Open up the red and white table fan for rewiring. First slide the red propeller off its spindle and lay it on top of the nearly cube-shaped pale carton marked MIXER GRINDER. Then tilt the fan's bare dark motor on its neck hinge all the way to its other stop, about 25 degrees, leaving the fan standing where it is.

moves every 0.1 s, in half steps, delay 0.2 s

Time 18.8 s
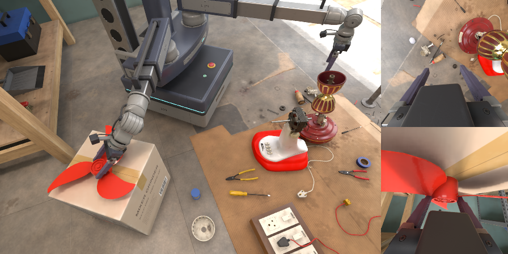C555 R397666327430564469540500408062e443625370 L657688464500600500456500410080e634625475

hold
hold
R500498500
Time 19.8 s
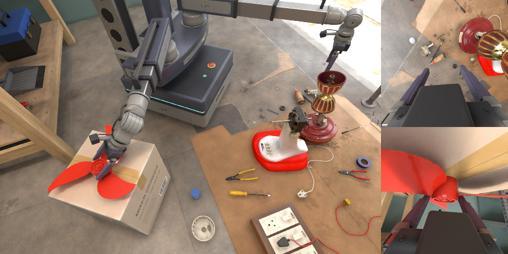C555 R397666326430564469540500408072e443625370 L657688464500600500456500410080e634625475

R501472502e500476500 L501474502e500476500
hold
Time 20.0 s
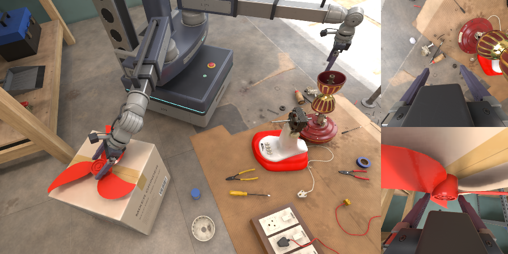C555 R397662326430564469540500408072e443621370 L657684464500600500456500410080e634621475

R500496500
L500500500
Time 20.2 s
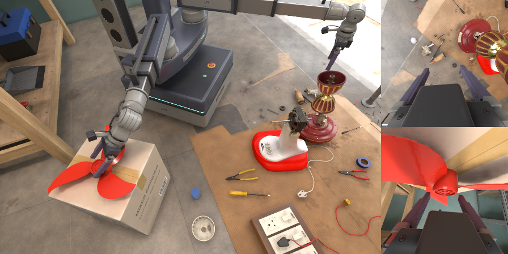C555 R397660327430564469540500408072e443620370 L657683464500600500456500410080e634620475

R500498500
hold
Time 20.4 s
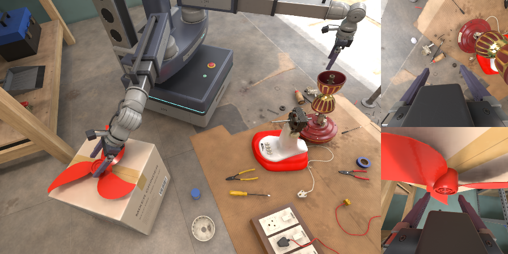C555 R397661326430564469540500408072e443620370 L657683464500600500456500410080e634620475

R502496501500500500508
R511490503499500504500
R526482505496502509500
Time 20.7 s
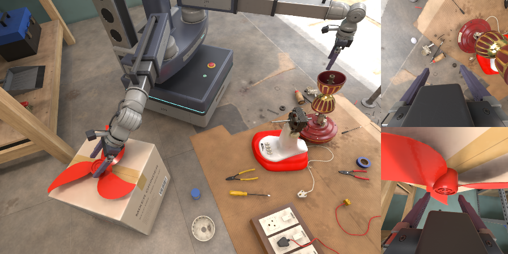C555 R397661326430564469540500408072e443620370 L657683464500600500456500410080e634620475

R550470509494502514500
R570458514491504521500
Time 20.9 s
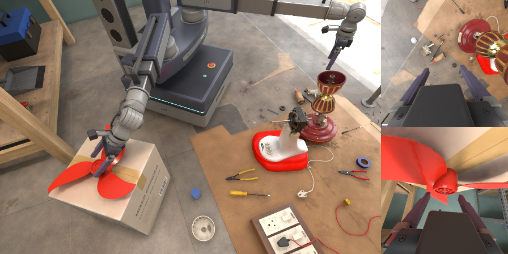C555 R400659327428562469540500408075e446620371 L657683464500600500456500410080e634620475

R586454520491504521500
R596458526491506521500
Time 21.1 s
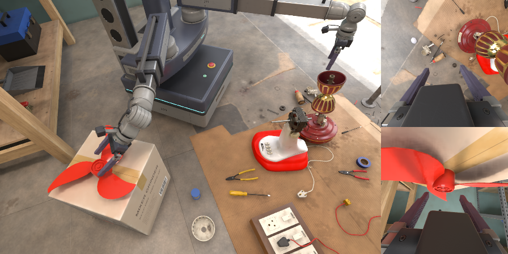C555 R409654329422554468538500408080e454620373 L657683464500600500456500410080e634620475

R603468530494508514500
R604480532496508509500
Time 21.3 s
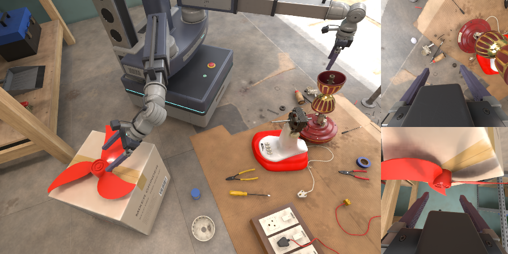C555 R416651331419549468537500407080e464620376 L657683464500600500456500410080e634620475

R606498533500510500500
R605514536504510493500
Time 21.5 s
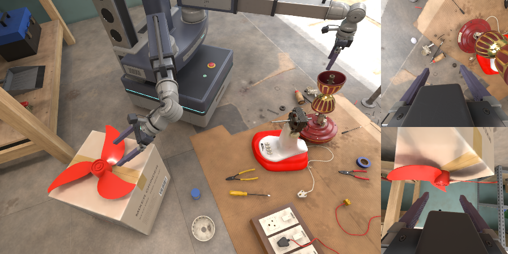C555 R427649334417546469535500406080e473620378 L657683464500600500456500410080e634620475

R603530536506510484500
R602542539508510477500
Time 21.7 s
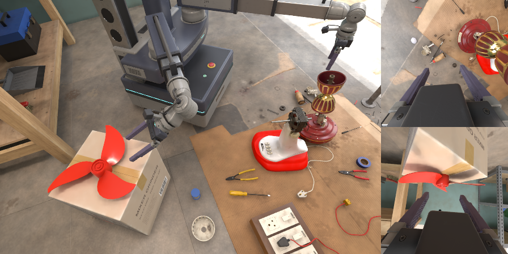C555 R438650338417548472531500405080e482620379 L657683464500600500456500410080e634620475

R601554537509512471500
R599560535509512466500
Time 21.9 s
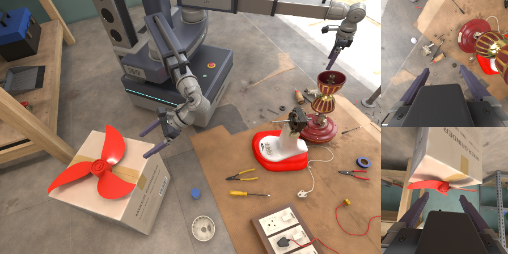C555 R448654342419554476528500404080e489620380 L657683464500600500456500410080e634620475

R596562534508510462500
R594560534510508460500
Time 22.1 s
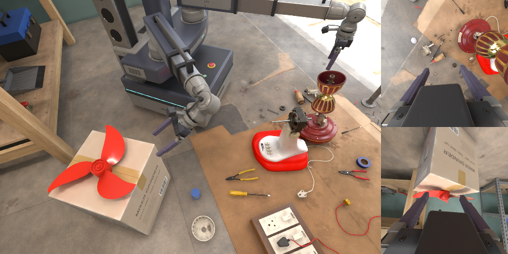C555 R458660346425563481524500403080e494620380 L657683464500600500456500410080e634620475

R594558532510508460500
R593552531508508461500
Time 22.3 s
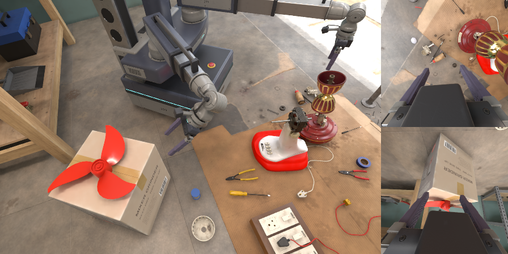C555 R467666349433573485522500402080e498620380 L657683464500600500456500410080e634620475

R591548529508508461500
R590544527507508459500
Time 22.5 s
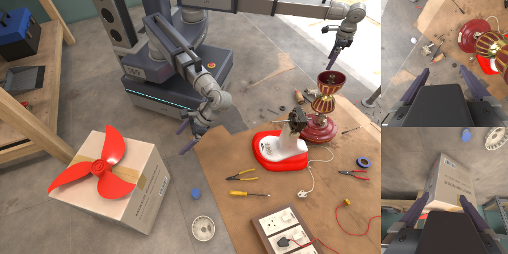C555 R479672353446583490518500402080e500620381 L657683464500600500456500410080e634620475

R590538527505506459500
R594532526505506459500
